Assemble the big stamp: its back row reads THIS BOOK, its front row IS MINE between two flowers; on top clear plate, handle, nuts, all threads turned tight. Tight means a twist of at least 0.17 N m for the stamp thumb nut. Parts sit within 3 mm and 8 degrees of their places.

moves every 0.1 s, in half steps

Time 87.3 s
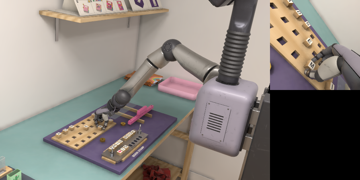C521 R481673563500600500412500548010t513523604i513556605m505537562r492534555e549571550

R500486496t500503500i500497500
R502472495t500503500i500497500
R508452489i500496500e513458495
R520436483i500498499e523444497
R546440462t500507498i501493498m500500498r500500499e544442511
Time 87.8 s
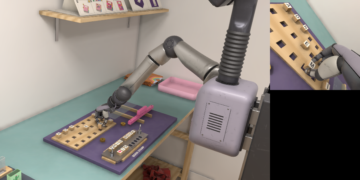C521 R481669562500600500412500548008t513525604i513554605m505537562r492534555e551566549

R572452439t501512496i502489496m500500497r500500497e560450523
R593472419e570466533
R602484410t501512497i501489497m500500497e568480534
R604492406500500500500t501511497i501489497m500500497r500500498e560490532
R603498407r500500498e547498525
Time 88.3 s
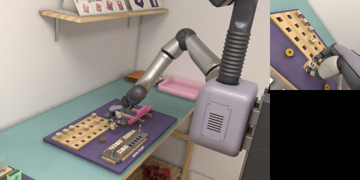C521 R498662549500600500412500548006t513527604i513553605m506537558r492534552e563559555

R599502409m500500497r500500498e537504523
R592506417e529512521
R574514434m500500498r500500498
R553520451m500500498
R532518470
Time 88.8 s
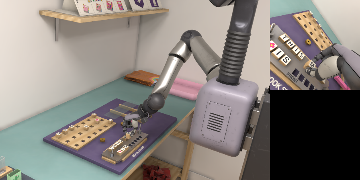C521 R515663534500600500412500548006t513527604i513553605m506537555r492534549e568561559

Rm500501498r500501499
hold
hold
hold
Rr500501499
R499502498
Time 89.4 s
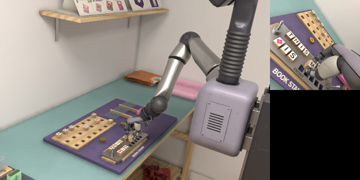C521 R517665532500600500412500548006t513527604i513553605m506538553r492535548e568563559

R499516498
R501532497500498500500
R501540497
R501540497t500508498i501491498
R501530497t500503499i500497499
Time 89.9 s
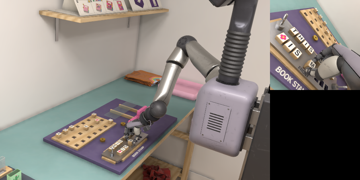C521 R517671532500600500412500547006t513527604i513554605m506538553r492536547e565567560

R501518497t500499500i500501500
R501508497t500498500i500502500
Rt500497500i500503500
hold
Rt500498500i500501500
R501500497m500500502r500500501
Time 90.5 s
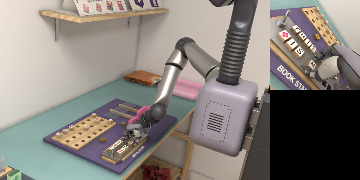C521 R517673532500600500412500547012t513523604i513557605m506538553r492536547e564570560

hold
R501498497
R501484497
R498470501t500497500i500502500
R488458520m500500502r500499502
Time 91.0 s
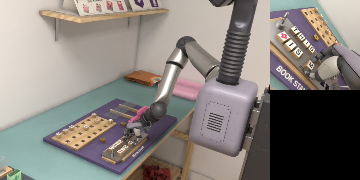C521 R517670533500600500412500547014t512521604i513558605m506538555r492536548e565568560

R476454544m500499504r500499504
R458462579i500501500m500499506r500499505
R446474603t500499500r500499505e524472499
R436486619m500500502e511486499
R434494628m500500502e495494496
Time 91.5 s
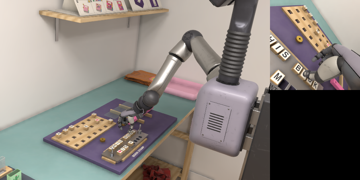C521 R509665549500600499412500547016t512519604i513559605m506537560r492534555e570561559

R433496630r500500501e479500491
R433498630e465506485
R433500626503502501500e455514483
R436506619
R448518598
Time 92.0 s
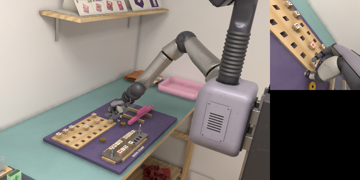C521 R496666574500600500412500548016t512519604i513559605m506536562r492534555e563562557

R461528572
R477524542
hold
hold
R499500498500500500500
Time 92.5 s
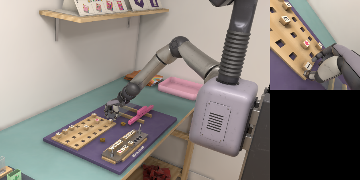C521 R492669582500600500412500548016t512519604i513559605m506536562r492534555e558568555

hold
hold
hold
R502510499
R502520499t501504499i501496499
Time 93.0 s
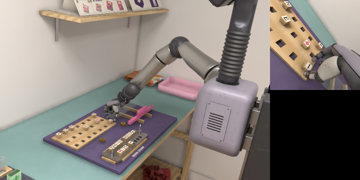C521 R492670582500600500412500548016t512519604i513559605m506536562r492534555e557568555

R500522500t500503500i500497500
R499516498t500504500i500496500
R499506498
R501498497t500503500i500496500
R501486497t500503500i500496500
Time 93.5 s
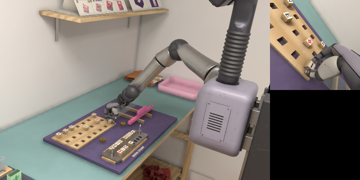C521 R492673582500600500412500548009t513524604i513554605m506536562r492534555e557571556

R503470496i500496500
R508448485t500501500i500499500
R519432467t501505499i501494498m500500499r500500499
R539440437t501510497i502490496m500500497r500500497
R558456408t501512496i502489496
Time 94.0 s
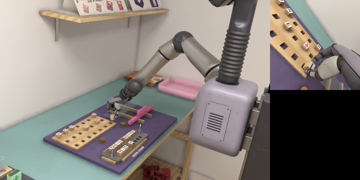C521 R495663576500600500412500548007t513525604i513552605m506537560r492534553e560562555

R574476387t501513496i502489496m500500497e573466523
R577488376i501489497m500500497r500500498
R579494372r500500498
R579496370m500500497r500500498
R576500374
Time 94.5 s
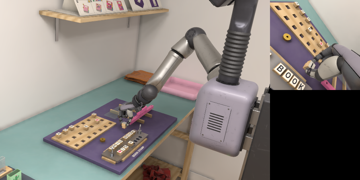C521 R510662553500600500412500548006t513526604i513552605m506537556r492534550e572558559

R570504384t501511497m500500498r500500498
R557514407m500500498e502524512
R542522430
R525520457m500501498r500501498
hold
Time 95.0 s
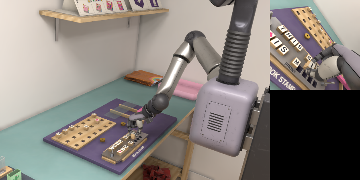C521 R519664538500600500412500548006t513525604i513552605m506537554r492534548e573562561

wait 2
Rr499501499
hold
R501502497
R499514498
R499528498500498500500
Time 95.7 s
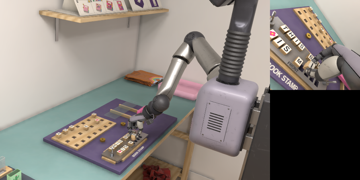C521 R520665537500600500412500548007t513525604i513552605m506538553r491536546e572563561

R499538498
R499538498t501509498i502492498
R501528497t500503499i500497499
R501518497t500499500i500501500
Rt500498500i499502500
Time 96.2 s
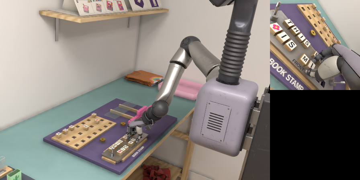C521 R520672537500600500412500547008t513525604i513553605m506538553r491536546e570568562

Rt500497500i500503500
hold
Ri500502500
Rm500499504r500499504
Ri500501500m500498506r501498505
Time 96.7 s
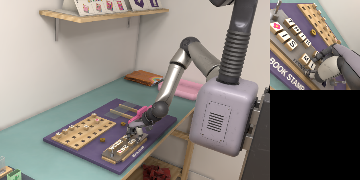C521 R520672537500600500412500547012t512522604i513556605m506537553r491536547e569569562

R500496500i500501500m500499506r501498506
R499486498m499500502r500499505
R497472499t500497500i500502500m499500502r500500504
R477460503i500502500
R454456511m500499503
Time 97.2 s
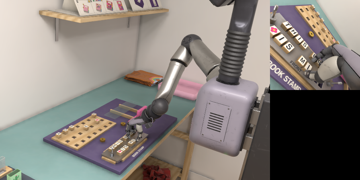C521 R518668538500600500412500547015t512520604i513559605m505536560r492534555e570566561

R420464520m500500502e470468473
R394476526e450478465
R376486531m500501501e434492460
R368492533500502500500m500501501e423498452
R364496533
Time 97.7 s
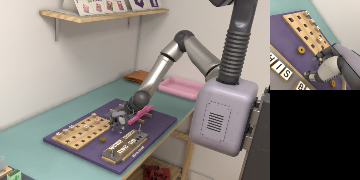C521 R498665544501600500412501548016t512519604i513560605m505536562r492534555e561561555

R364496533
R364498533
R366496533e411524422
R366496533e413536417
R362494530e431560442
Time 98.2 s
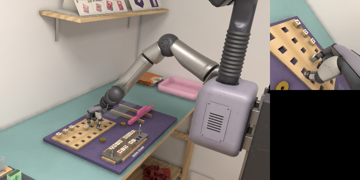C521 R474665550502600500412502548016t512519604i513560605m505536562r492534555e544564541

R364498529502500504500e449592472
R372504527
R400520525
R431530523
R463528515
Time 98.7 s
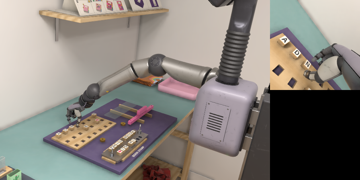C521 R450668555500600500412500548016t512519604i513560605m505536562r492534555e536584537

hold
hold
hold
hold
hold
R501512497t500502501i500498500
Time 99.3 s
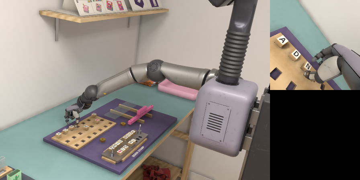C521 R449669556500600500412500548016t512519604i513560605m505536562r492534555e535590536

R503522496t500503500i500495499
R503524496t500502500i500497500
Rt500505500i500495500
hold
R501498497t500504500i500495500
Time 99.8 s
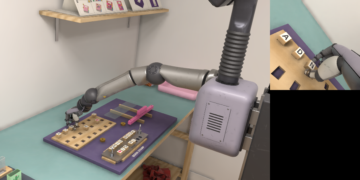C521 R449673556500600500412500548009t512524604i513555605m505536562r492534555e535593535

R501486497t500504500i500495500
R504470498t500502499i500497499
R514448497t501507498i501493498m500500499r500500499
R532434492t501512496i502489496m500500497r500500497
R569438484t501513496i502488496
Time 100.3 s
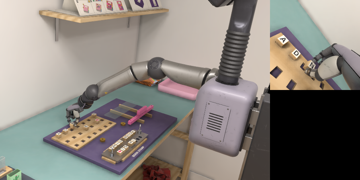C521 R450667556500600501412500548007t513525604i513552605m505537561r492534554e536586537

R603454477t501513496i502488496m500500497e527354495
R629476475m500500497r500500498e531362486
R643490474r500500498e549392511
R647498474m500500497r500500498e573428552
R649500473e594454579
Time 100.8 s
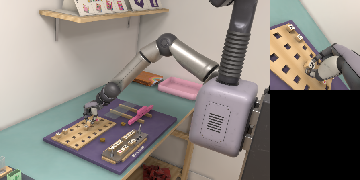C521 R472662552500600501413499548006t513526604i513552605m505537557r492534550e544562540

R647498470m500500498r500500498e600470583
R645496466m500500498e601480576
R644496465e602488568
R642496466m500501498r500501499e602494559
R639500467
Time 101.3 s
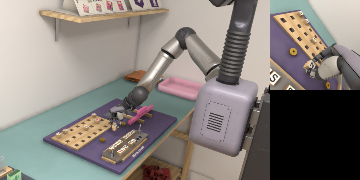C521 R501661547500600501413500548006t512526604i513552605m505537554r492534548e563558555

R631504469
R610514473
R584522478r500501499
R551520485
hold
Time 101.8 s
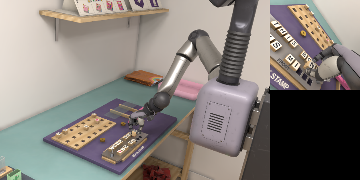C521 R521664543500600500412500548007t512526604i513552605m505538553r492536547e577561562

R509506495
hold
hold
hold
R499514498
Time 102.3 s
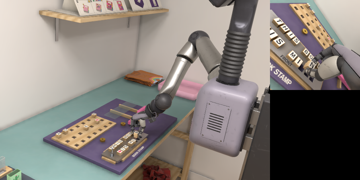C521 R523665542500600500412500548007t512526604i513552605m505538553r492536547e577561562

R499530498500502500500
R499540498
R500540500t501509498i501491497
R501530497t500503499i500497499
R501518497t500499500i500501500
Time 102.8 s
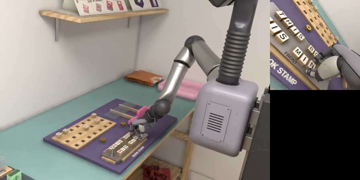C521 R523672542500600500413500549008t512525604i513553605m505538553r492536547e574567563

Rt500498500i500502500
Rt500497500i500503500
hold
Rt500499500
Rt500499500i500502500m500499504r500499503
Rm500499506r500498505
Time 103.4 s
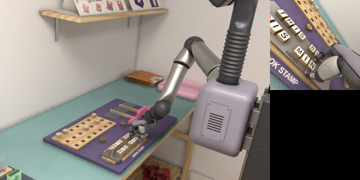C521 R523672542500600500413500549012t512522604i513557605m505537555r492535549e574568563

R499496498m500499506r500498506
R499484498m500500504r500499505e513492502
R496470500t501497500i500502500m500500504
R473458505m500500502r500500502
R445456516t500498500m500500502
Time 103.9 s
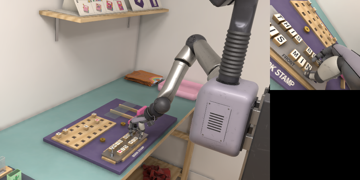C521 R522669543500600500413500549015t513520604i513559605m505536561r492534554e575566563

R406464527r500500501
R376476536
R359486541
R352494542
R348496542e401508437
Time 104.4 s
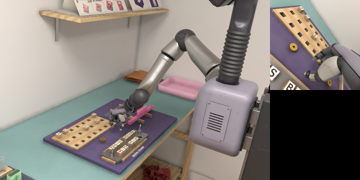C521 R500665550501600500413500549016t512519604i513560605m505536562r492534555e562560555

R350498541500498500500e396520428
R351500540e392526412
R360506540e383536385
R383518530e386552375
R407526522e395566357
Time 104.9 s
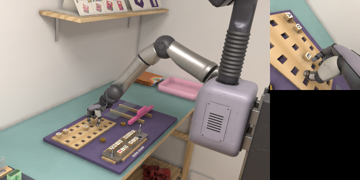C521 R471668559502600499413502549016t512519604i513560605m505536562r492534555e540565536

R437518509e426558385
R462506502502498504500e457538423
Re482518466
hold
hold
